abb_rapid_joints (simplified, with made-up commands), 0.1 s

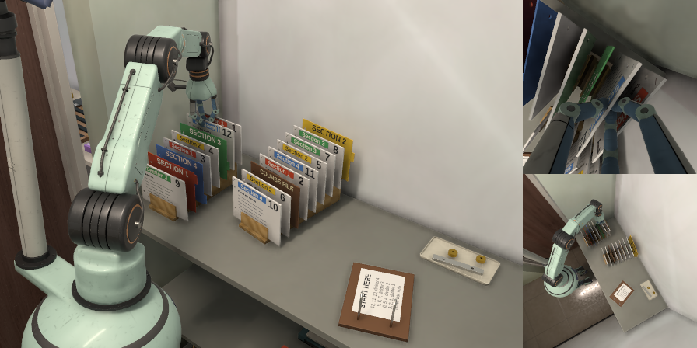R joints -27 40 63 -5 68 29, 566 283 219, 7 0 -100, 100 -1 7, 0, tips 0 -10 145, 5 5 145, -5 5 144. Torso joints 300. Base. Camera -505 -769 949, 67 52 -53, 61 -79 0
MoveAbsJ [-27.3,39.9,63.2,-4.7,68.1,29.2], v10, fine, tool0;
g_MoveTo 0.0;
Set_thumb [0.0,-9.5,144.9];
Set_index [5.0,4.6,144.8];
Set_middle [-5.3,4.6,144.4];
Set_torso [299.9];
Set_base [0.0,0.0,0.0];

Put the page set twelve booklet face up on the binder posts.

MoveAbsJ [-27.5,38.5,60.8,-4.7,71.9,29.2], v150, fine, tool0;
g_MoveTo 35.7;
Set_thumb [0.0,19.2,123.5];
Set_index [-25.4,-15.5,113.4];
Set_middle [24.6,-15.5,114.5];
